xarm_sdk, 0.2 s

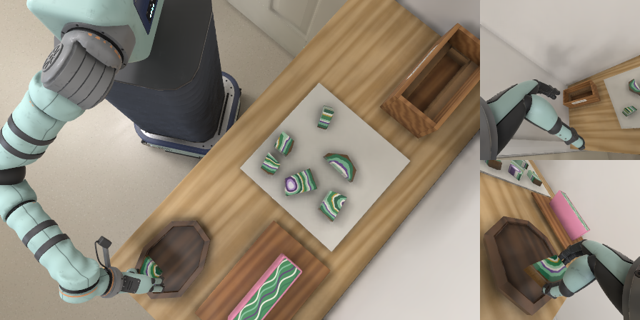R 158 -623 88, 1 0 -100, 99 -14 1, 47, tips 13 8 104, 17 69 105, 3 67 105. L 477 14 499, 0 0 -100, -100 0 0, 81, tips 13 10 103, 18 -89 104, 3 -90 105. Base. Camera 356 -422 1041, -4 14 -99, 98 21 -1
right.set_servo_cartesian([157.5, -623.4, 88.1, 179.6, -0.3, 81.7])
right.set_gripper_position(499)
right.move_thumb(12.7, 7.9, 104.4)
right.move_index(17.5, 68.5, 105.2)
right.move_middle(3.4, 67.2, 104.9)
left.set_servo_cartesian([477.0, 14.5, 498.8, 179.8, 0.1, -89.9])
left.set_gripper_position(850)
left.move_thumb(12.7, 10.3, 103.3)
left.move_index(17.8, -89.1, 104.3)
left.move_middle(3.5, -89.6, 105.2)
base.move(0.0, 0.0, 0.0)

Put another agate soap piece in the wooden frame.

right.set_servo_cartesian([146.6, -634.0, 75.3, 180.1, -0.2, 82.0])
right.set_gripper_position(341)
right.move_thumb(13.3, 22.0, 103.3)
right.move_index(17.9, 59.2, 104.3)
right.move_middle(3.6, 62.2, 104.0)
left.set_servo_cartesian([477.2, 14.5, 499.0, 179.7, 0.1, -89.9])
base.move(0.0, 0.1, 0.0)
